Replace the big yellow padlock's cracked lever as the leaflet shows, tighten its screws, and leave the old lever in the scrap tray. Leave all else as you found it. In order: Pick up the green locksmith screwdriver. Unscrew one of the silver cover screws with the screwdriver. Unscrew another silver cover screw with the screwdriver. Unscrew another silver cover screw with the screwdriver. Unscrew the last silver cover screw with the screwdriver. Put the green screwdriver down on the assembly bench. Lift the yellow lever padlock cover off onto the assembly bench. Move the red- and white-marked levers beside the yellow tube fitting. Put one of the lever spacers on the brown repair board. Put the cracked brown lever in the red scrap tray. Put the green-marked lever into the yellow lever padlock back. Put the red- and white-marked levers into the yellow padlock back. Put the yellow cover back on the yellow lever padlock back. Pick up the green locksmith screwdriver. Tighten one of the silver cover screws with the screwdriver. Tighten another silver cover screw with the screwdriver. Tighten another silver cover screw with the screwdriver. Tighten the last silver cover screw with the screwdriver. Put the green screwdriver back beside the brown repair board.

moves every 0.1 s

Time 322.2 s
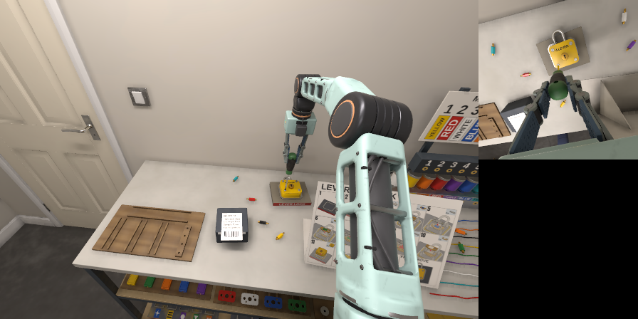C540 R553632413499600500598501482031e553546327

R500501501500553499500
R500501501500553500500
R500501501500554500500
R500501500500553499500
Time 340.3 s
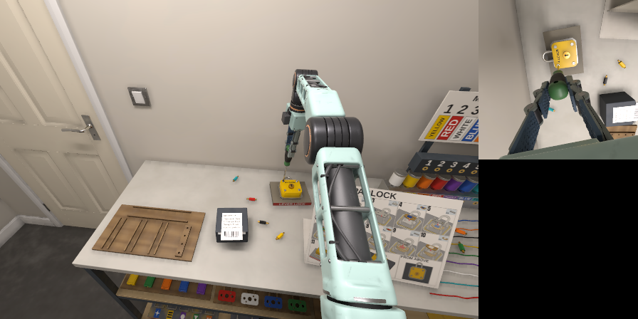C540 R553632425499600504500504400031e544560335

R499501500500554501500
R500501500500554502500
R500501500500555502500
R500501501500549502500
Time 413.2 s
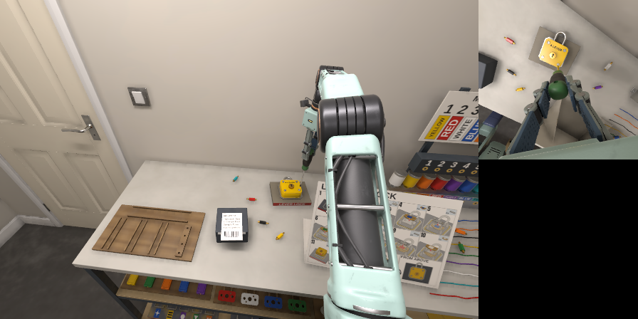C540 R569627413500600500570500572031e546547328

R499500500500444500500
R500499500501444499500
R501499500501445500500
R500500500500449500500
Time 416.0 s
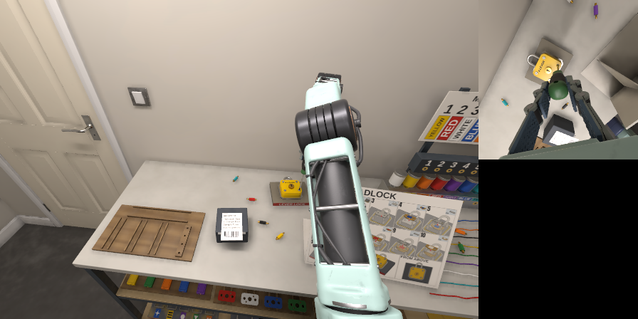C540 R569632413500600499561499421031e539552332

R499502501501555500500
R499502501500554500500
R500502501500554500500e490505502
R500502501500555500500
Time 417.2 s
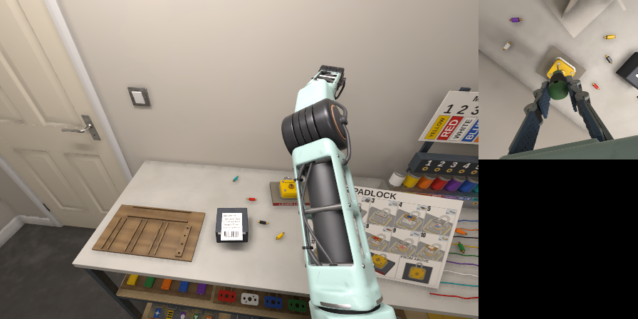C540 R569626413500600500443500418031e535552332

R499500501500447500500
R500500500500445500500e504499500
R500499500500445500500
R499500500500445500500
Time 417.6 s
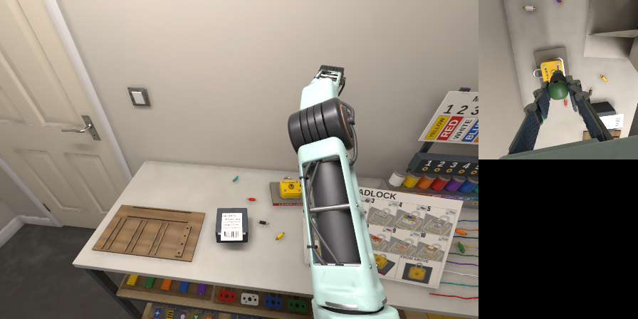C540 R569627413499600500521500402031e537551331

R500500500501445500500
R501500499501445500500
R500500499500445500500
R500499500500445499500
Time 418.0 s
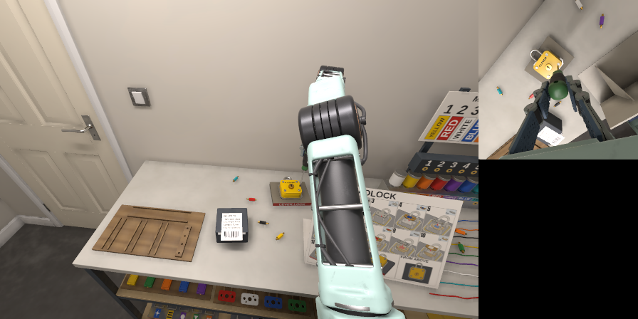C540 R569627413500600500586500450031e540549330

R500499500500444499500
R500500500500445500500
R500500500500445500500
R500500500500445500500e504498498
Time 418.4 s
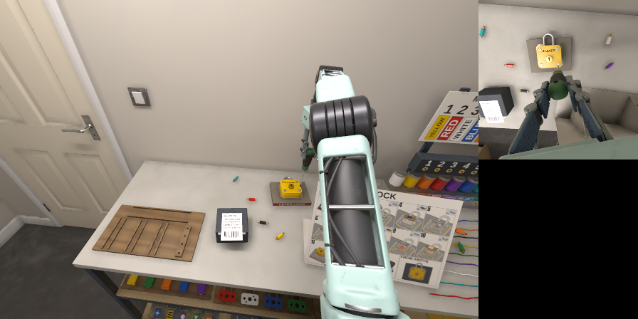C540 R569627413500600499595500531031e543548329

R500499500501445500500
R500500500501444500500
R500500500500445500500
R500500500500445500500
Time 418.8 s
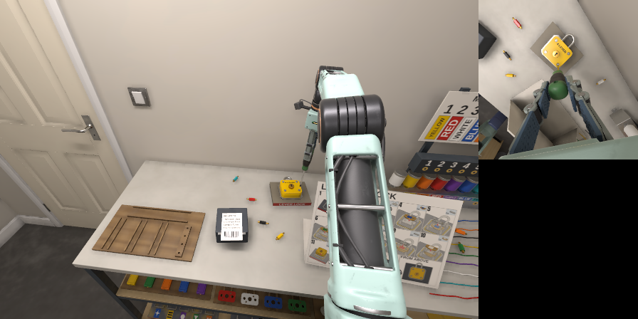C540 R569627413500600500541500591031e546547328

R499500500500444500500
R500499500501445500500
R500499500501445500500
R500500500500449500500
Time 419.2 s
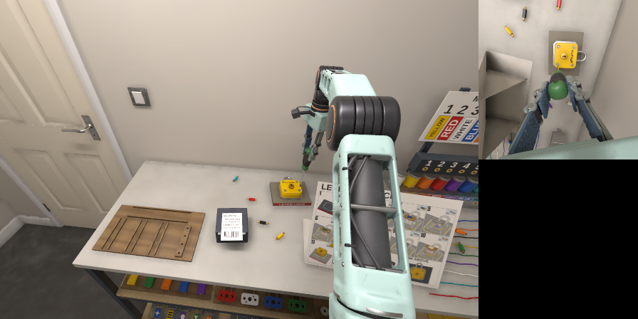C540 R569627413500600500469500595031e550546327

R500500500500468500500
R500500500500488500500
hold
hold
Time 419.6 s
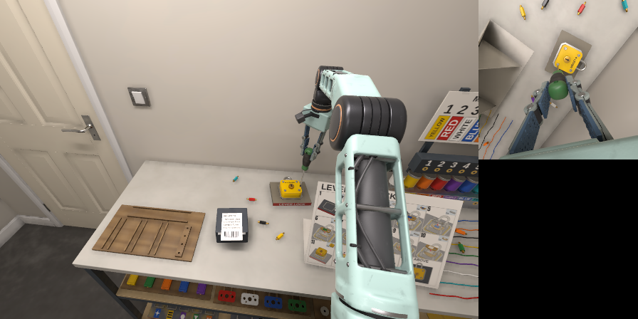C540 R569627413500600500435500576031e552546327

R500508500500493500500e497501501
R500515500500486500500
R500515500500490500500
R501510500501500500500
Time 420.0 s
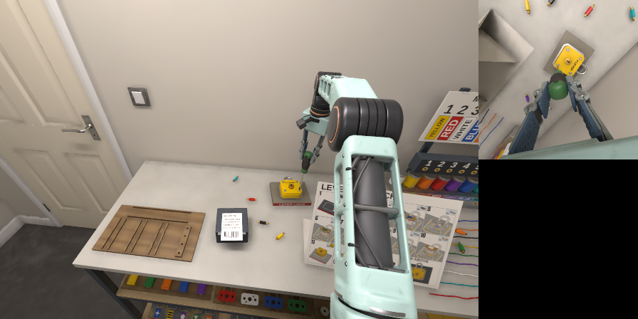C540 R569632413500600500426500567031e551547328

R500505499500522500500
R500503500500542500500
R499503500499551500500
R499503500499553500500
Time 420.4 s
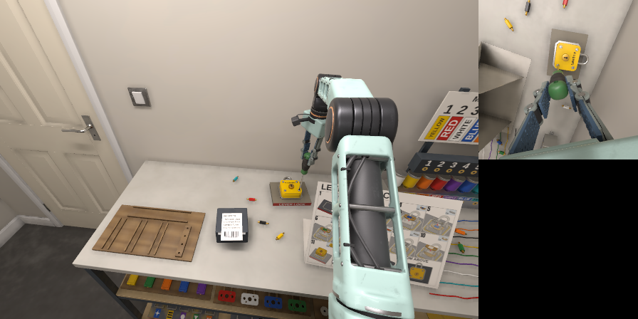C540 R569632413500600501459499591031e549547328

R500503500499553500500
R500502500499554500500
R500502500500554500500
R499502500500553500500
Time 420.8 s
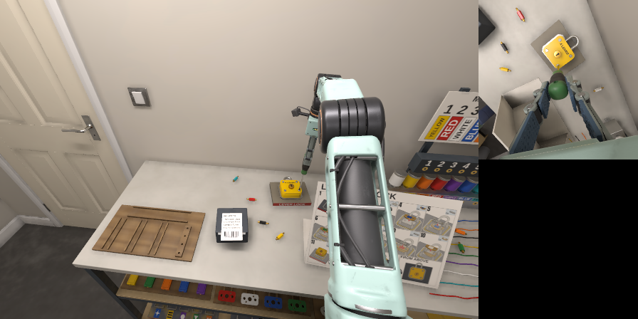C540 R569632413500600500546500589031e546548329

R499502500500553500500e489504504
R499502501499553500500
R499502501500553500500
R500502500500553500500
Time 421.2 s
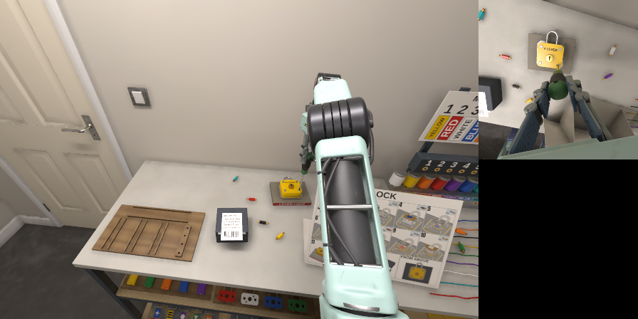C540 R569632413501600499596500529031e542549330

R500502500500553501500
R500502501500554500500
R499502501500553500500
R499502501500554500500
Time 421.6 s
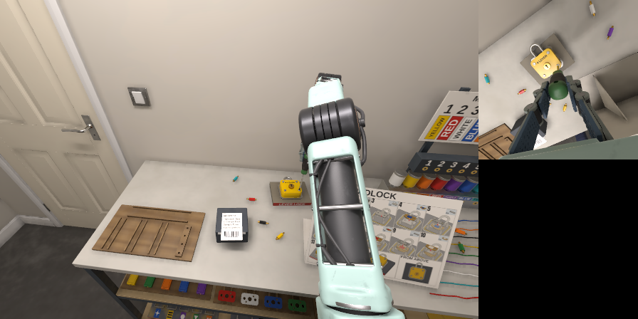C540 R569632413500600499588500452031e540551331

R500502501500554500500e490505503
R500502501500553500500
R500502501500553500500
R500502501500554500500
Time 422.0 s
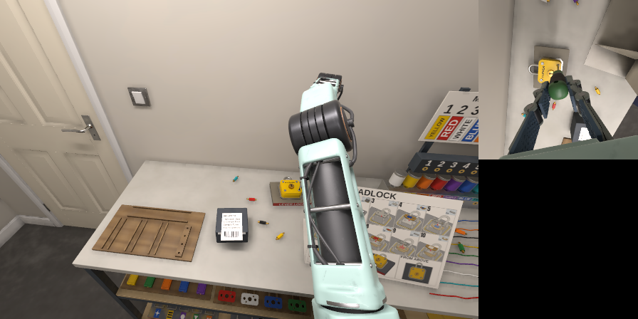C540 R569632413499600499527499404031e537553332

R500502501500553500500
R499502501500553499500
R499502501500554499500
R500502500500553500500e489505501
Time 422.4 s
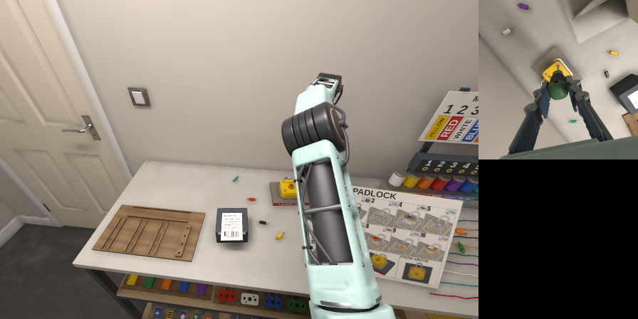C540 R569632413499600499450499413031e535554333

R501502500500554500500
R500502501500548499500
R499500501500526499500
R500498501500503499500
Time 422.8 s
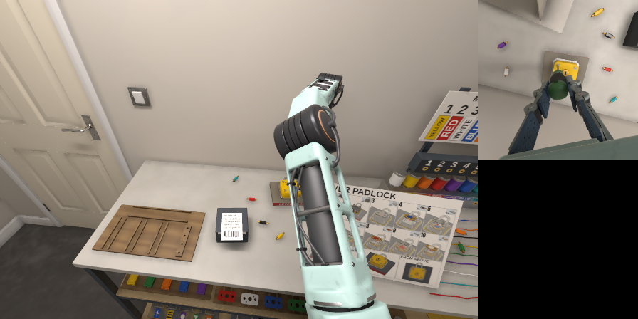C540 R569632413499600500409499459031e532556333

R500489500500496499500
R501480500501493500500
R500484500501475500500
R500495500500455500500
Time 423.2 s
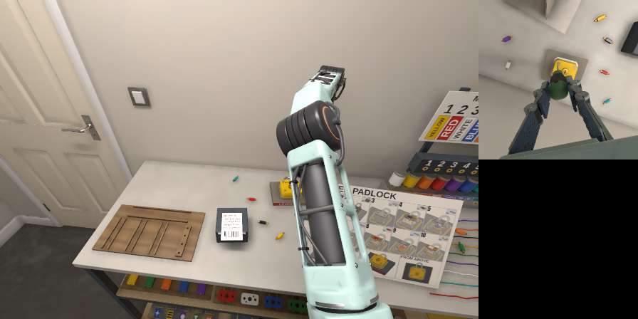C540 R569626413500600501418500443031e533553332

R499500500500446500500
R500500500500446500500
R500499499500445500500e504498499
R500500500500444500500
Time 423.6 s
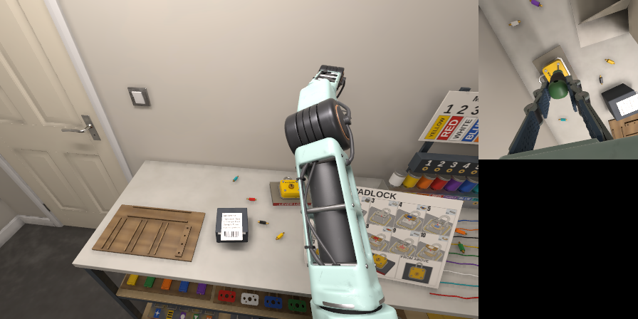C540 R569627413500600500486500401031e535552331

R500500500500444500500
R500500500501445500500
R500500500501445500500
R500499500500446499500
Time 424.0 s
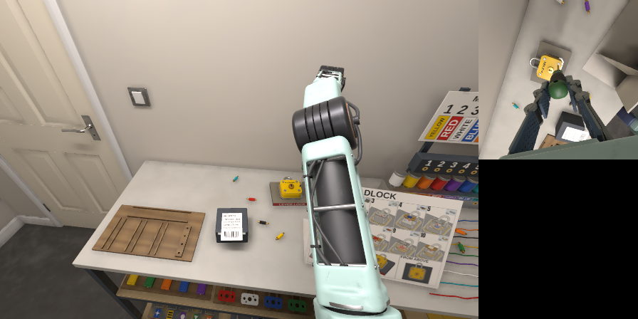C540 R569627413499600500557500418031e538550330

R500499500500445500500
R500500500500445500500
R500500499500445500500e504498498
R500500500500445500500
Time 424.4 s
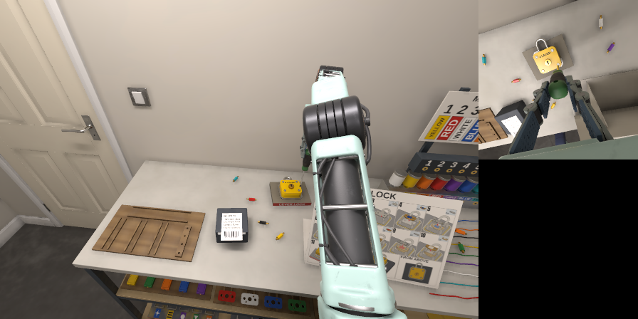C540 R569627413500600499600500496031e541549330

R500500500501444500500
R500499500501445500500
R500499499500444500500
R500500500500445499500
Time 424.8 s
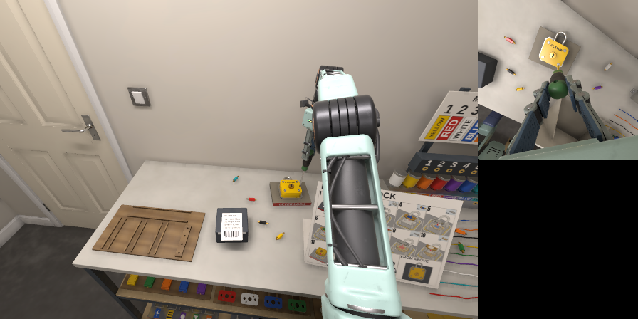C540 R569627413500600500576500565031e545548329

R500500500501446500500
R500499500501445500500
R500499500500444500500e505499499
R500500500500449500500
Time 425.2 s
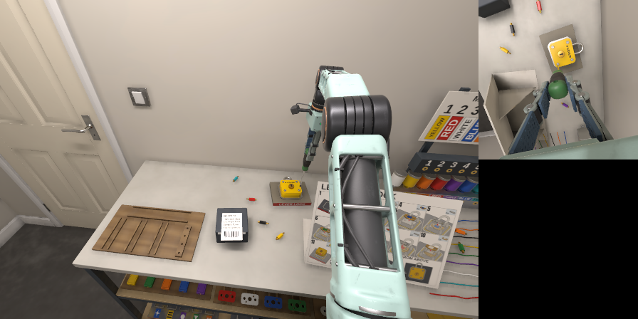C540 R569627413500600500494500600031e547547328

R499500500500467500500
R500500500
hold
R500500500500500500500
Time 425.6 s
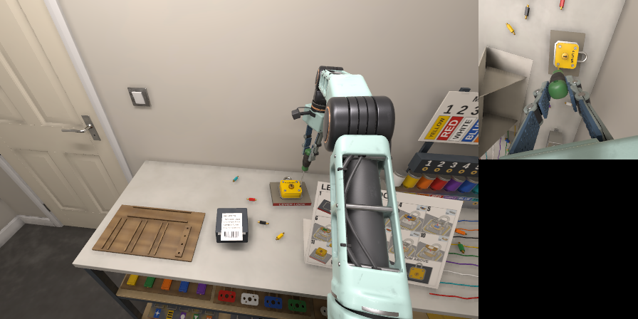C540 R569627413500600500465500594031e549547328

hold
R500501500500498500500
R500507501500492500500
R500512501500487500500
